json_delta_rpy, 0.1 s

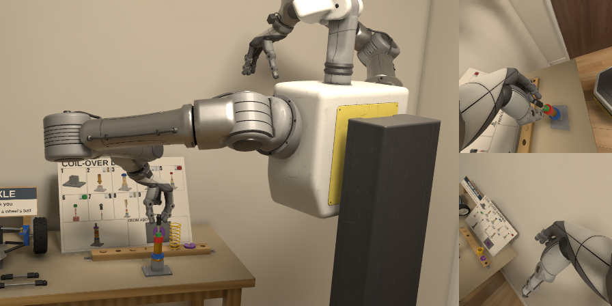R 524 -203 584, 0 0 -100, 100 0 0, 104, tips 9 -10 133, 25 112 135, 7 113 135, -11 113 131. L 553 131 166, 0 1 -100, -11 99 1, 23, tips 15 -31 134, 26 -70 135, 7 -70 135, -11 -44 70. Base. Camera -839 1092 734, 74 -64 -21, -65 -76 6

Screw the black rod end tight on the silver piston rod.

{"left": {"position": {"x": -0.6, "y": -0.6, "z": 0.2}, "rotation": {"roll": -0.2, "pitch": 0.0, "yaw": 9.8}}}
